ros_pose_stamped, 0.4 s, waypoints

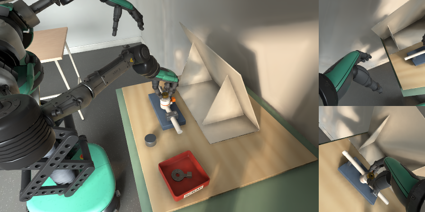R 518 -298 97, -1 -1 -100, 99 12 -1, 18, tips 14 32 123, 23 64 125, 6 66 125, -10 41 57, -21 40 52. L 496 -41 261, 0 0 -100, -100 0 0, 96, tips 15 12 123, 21 -106 124, 4 -106 125, -13 -107 122, -28 -104 102. Camera 268 -786 533, 31 67 -67, 89 -46 -5
right_pose: {position: {x: 0.5178, y: -0.2978, z: 0.0966}, orientation: {x: -0.663, y: -0.748, z: 0.007, w: 0.003}}
right_gripper: {position: 0.0184}
right_thumb: {thumb_x: 0.0145, thumb_y: 0.0317, thumb_z: 0.1231}
right_index: {index_x: 0.0232, index_y: 0.0645, index_z: 0.1252}
right_middle: {middle_x: 0.0058, middle_y: 0.0658, middle_z: 0.1248}
right_ring: {ring_x: -0.0102, ring_y: 0.0408, ring_z: 0.0572}
right_little: {little_x: -0.0213, little_y: 0.0401, little_z: 0.0518}
left_pose: {position: {x: 0.4956, y: -0.0412, z: 0.2610}, orientation: {x: 0.708, y: -0.707, z: -0.001, w: 0.000}}
left_gripper: {position: 0.0960}
left_thumb: {thumb_x: 0.0151, thumb_y: 0.0120, thumb_z: 0.1231}
left_index: {index_x: 0.0211, index_y: -0.1057, index_z: 0.1242}
left_middle: {middle_x: 0.0040, middle_y: -0.1062, middle_z: 0.1253}
left_ring: {ring_x: -0.0125, ring_y: -0.1069, ring_z: 0.1216}
left_little: {little_x: -0.0281, little_y: -0.1044, little_z: 0.1022}

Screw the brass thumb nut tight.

right_pose: {position: {x: 0.5192, y: -0.2953, z: 0.0963}, orientation: {x: -0.913, y: -0.408, z: 0.009, w: 0.001}}
right_gripper: {position: 0.0035}
right_thumb: {thumb_x: 0.0166, thumb_y: 0.0413, thumb_z: 0.1201}
right_index: {index_x: 0.0223, index_y: 0.0586, index_z: 0.1237}
right_middle: {middle_x: 0.0057, middle_y: 0.0591, middle_z: 0.1226}
right_ring: {ring_x: -0.0100, ring_y: 0.0435, ring_z: 0.0555}
right_little: {little_x: -0.0216, little_y: 0.0419, little_z: 0.0512}
left_pose: {position: {x: 0.4954, y: -0.0409, z: 0.2611}, orientation: {x: 0.708, y: -0.707, z: -0.001, w: 0.000}}
